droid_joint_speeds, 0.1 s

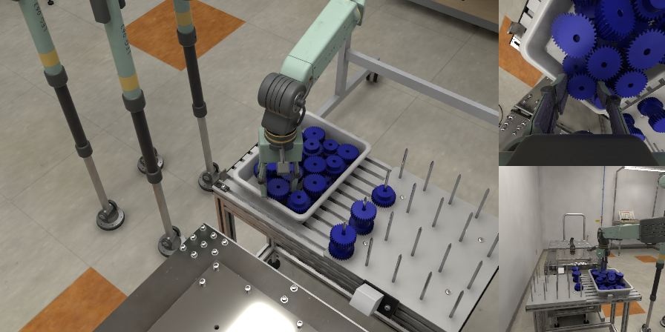R joints -22 91 100 122 94 78 -36, 542 -263 70, -1 -5 -100, 90 44 -4, 50. Torso joints 541. Base. Camera 834 -974 1016, -30 59 -75, 91 40 -4

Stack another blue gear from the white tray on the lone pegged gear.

[-0.03, 0.13, -0.21, 0.04, -0.22, 0.11, 0.01, 0.66, 0.000, 0.000, 0.000, 0.00]
